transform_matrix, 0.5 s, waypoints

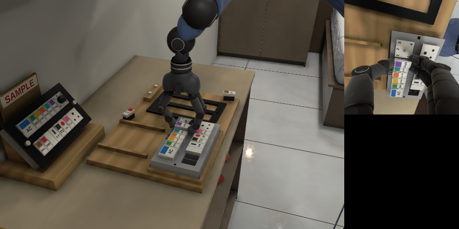R 728 -16 91, -2 3 -100, -100 8 2, 36, tips 0 -29 176, 15 28 177, -15 31 178. Base. Camera 587 877 697, 16 -83 -54, -98 -18 -1
matrix: -0.082 -0.996 -0.019 0.728 -0.996 0.081 0.032 -0.016 -0.030 0.022 -0.999 0.091; gripper: 0.036; thumb: 0.000 -0.029 0.176; index: 0.015 0.028 0.177; middle: -0.015 0.031 0.178
base: 0.000 0.000 0.000

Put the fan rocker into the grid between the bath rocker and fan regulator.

matrix: -0.085 -0.996 -0.011 0.724 -0.996 0.085 0.031 -0.016 -0.030 0.014 -0.999 0.109; gripper: 0.044; thumb: 0.000 -0.033 0.176; index: 0.015 0.031 0.177; middle: -0.015 0.034 0.178
